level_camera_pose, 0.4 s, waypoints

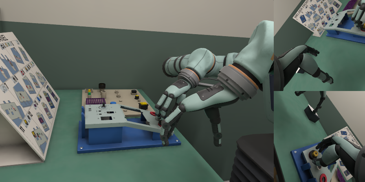R 101 234 532, -24 97 -6, -75 -23 -62, 28, tips 9 19 104, 21 60 105, 5 59 105. L 114 190 332, 0 100 0, 100 0 -2, 81, tips 13 10 103, 17 -88 105, 3 -88 105. Base. Camera 294, 2 29 96, 100 -7 0
R525558383476597494425477438028t500500500i500500500m500500500 L529548333500600500600500498081t500500500i500500500m500500500 B500500500

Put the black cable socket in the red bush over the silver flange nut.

R525558384476597494425478438034t503495501i499504500m500505501 Lt500501500
